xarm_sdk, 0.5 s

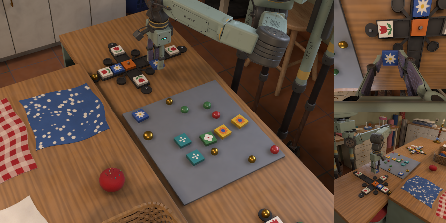R 594 -182 69, 0 1 -100, -32 -95 -1, 39. Camera 1446 625 1054, -52 -45 -73, -70 72 5
arm.set_servo_cartesian([594.2, -182.1, 69.4, -179.7, 0.1, -18.5])
arm.set_gripper_position(275)

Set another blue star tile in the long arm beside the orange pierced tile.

arm.set_servo_cartesian([594.2, -262.9, 48.6, -180.2, -0.3, -15.7])
arm.set_gripper_position(211)
